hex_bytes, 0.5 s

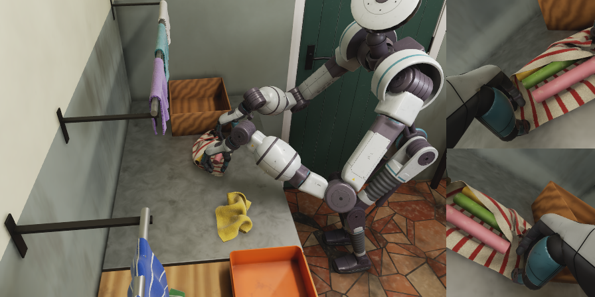R 15 1092 1530, -2 100 0, -98 -2 22, 29, tips 21 33 153, 29 83 154, 6 83 154. L -35 1092 1304, 0 100 1, 98 0 -21, 30, tips 21 -33 153, 30 -83 155, 6 -83 155. Base. Camera 1913, 0 60 80, 100 1 0

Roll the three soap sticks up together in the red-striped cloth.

80C83A7FC800800800DDD7F884F8048007A28008007897FF8027CD7F5800800800E247FC79D8058008838088008807FF800800800
